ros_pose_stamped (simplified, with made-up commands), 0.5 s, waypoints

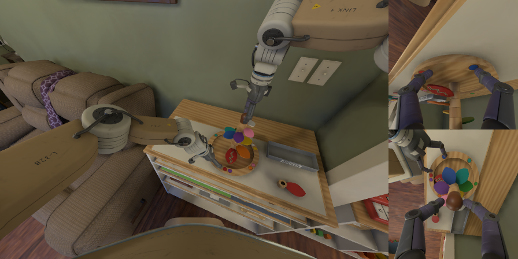R 474 -205 283, 0 0 -100, 96 -28 0, 36, tips 0 -26 146, 0 27 147. L 419 -102 50, 23 -44 -87, 88 47 -1, 84, tips 0 51 146, 0 -50 147. Base. Head 0 49. Camera 96 -1 635, 66 0 -75, 0 -100 0
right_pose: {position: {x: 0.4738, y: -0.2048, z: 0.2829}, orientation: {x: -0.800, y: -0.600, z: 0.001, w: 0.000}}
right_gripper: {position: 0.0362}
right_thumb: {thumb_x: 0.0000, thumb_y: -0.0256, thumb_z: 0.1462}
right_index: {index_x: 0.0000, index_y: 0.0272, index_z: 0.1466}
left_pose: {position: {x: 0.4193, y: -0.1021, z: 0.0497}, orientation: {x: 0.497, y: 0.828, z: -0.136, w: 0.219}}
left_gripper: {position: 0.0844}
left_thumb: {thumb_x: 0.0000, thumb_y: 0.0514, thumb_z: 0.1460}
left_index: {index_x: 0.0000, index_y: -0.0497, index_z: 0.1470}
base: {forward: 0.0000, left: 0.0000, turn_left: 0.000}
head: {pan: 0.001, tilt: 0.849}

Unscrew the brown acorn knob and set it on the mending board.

right_pose: {position: {x: 0.4738, y: -0.2050, z: 0.2819}, orientation: {x: -0.836, y: -0.548, z: 0.002, w: 0.001}}
right_gripper: {position: 0.0140}
right_thumb: {thumb_x: 0.0000, thumb_y: 0.0041, thumb_z: 0.1331}
right_index: {index_x: 0.0000, index_y: -0.0151, index_z: 0.1256}
left_pose: {position: {x: 0.4192, y: -0.1021, z: 0.0480}, orientation: {x: 0.498, y: 0.829, z: -0.133, w: 0.220}}
left_gripper: {position: 0.0856}
left_thumb: {thumb_x: 0.0000, thumb_y: 0.0506, thumb_z: 0.1462}
left_index: {index_x: 0.0000, index_y: -0.0505, index_z: 0.1470}
base: {forward: 0.0001, left: 0.0001, turn_left: 0.000}
head: {pan: 0.002, tilt: 0.848}
